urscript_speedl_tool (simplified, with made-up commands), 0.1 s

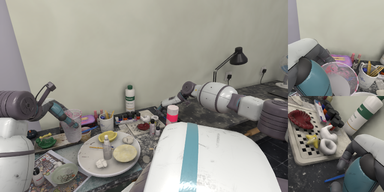R 161 537 903, -4 100 9, -94 -6 34, 17, tips 24 32 133, 25 85 135, 9 54 93. L -300 354 569, 49 77 40, 63 0 -78, 72, tips 21 -8 153, 30 -101 155, 6 -100 155. Camera 551, 1 39 92, 100 -2 0

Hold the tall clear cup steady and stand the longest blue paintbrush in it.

right: speedl(in_tool([0.012, 0.000, 0.017, 0.00, 0.00, 0.00]), a=5)
right: rq_move(218)
right: set_thumb([0.000, 0.000, 0.000])
right: set_index([0.000, 0.000, 0.000])
right: set_middle([0.000, 0.000, 0.000])
left: speedl(in_tool([0.119, 0.117, -0.013, -0.25, -0.01, 0.32]), a=5)
left: rq_move(132)
left: set_thumb([0.000, 0.000, 0.000])
left: set_index([0.000, 0.000, 0.000])
left: set_middle([0.000, 0.000, 0.000])
